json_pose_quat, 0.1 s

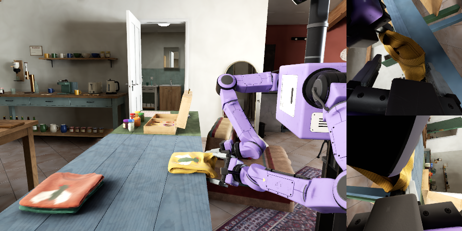R 439 -64 823, 92 -26 -31, 30 -8 95, 8. L 412 52 812, 73 -66 -17, 22 47 -85, 94. Base. Camera 401 956 1197, 19 -96 -19, -98 -20 0
{"right": {"position": [0.439, -0.064, 0.823], "rotation": [0.469, 0.643, 0.491, 0.353], "gripper": 0.008}, "left": {"position": [0.412, 0.052, 0.812], "rotation": [0.405, -0.122, 0.757, -0.498], "gripper": 0.094}, "base": [0.000, 0.000, 0.000]}

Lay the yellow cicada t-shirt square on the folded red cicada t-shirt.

{"right": {"position": [0.439, -0.065, 0.823], "rotation": [0.469, 0.644, 0.490, 0.353], "gripper": 0.006}, "left": {"position": [0.409, 0.052, 0.818], "rotation": [0.401, -0.125, 0.758, -0.499]}}
